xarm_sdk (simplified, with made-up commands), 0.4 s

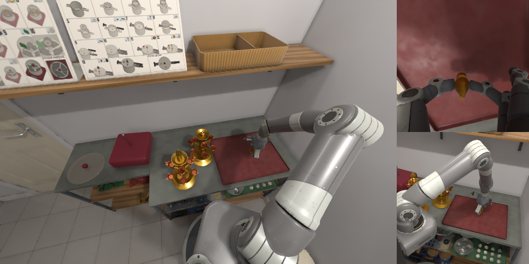R 625 -45 68, 4 1 -100, 98 17 4, 26, tips 0 -27 157, 30 107 170, 0 22 160, -30 107 170. Base. Head 18 50. Camera 14 179 909, 61 19 -77, 30 -95 0
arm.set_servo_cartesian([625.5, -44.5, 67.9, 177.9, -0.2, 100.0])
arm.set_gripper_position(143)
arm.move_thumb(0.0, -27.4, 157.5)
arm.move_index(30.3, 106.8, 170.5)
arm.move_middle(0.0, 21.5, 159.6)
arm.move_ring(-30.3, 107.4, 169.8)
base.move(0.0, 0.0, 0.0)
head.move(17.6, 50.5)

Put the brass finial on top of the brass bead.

arm.set_servo_cartesian([583.1, -17.8, 168.5, 178.1, 0.2, 106.0])
arm.set_gripper_position(60)
arm.move_thumb(0.0, -20.3, 154.4)
arm.move_index(30.3, 103.4, 173.3)
arm.move_middle(0.0, 10.3, 154.9)
arm.move_ring(-30.3, 98.4, 175.1)
base.move(-0.2, 0.0, 0.0)
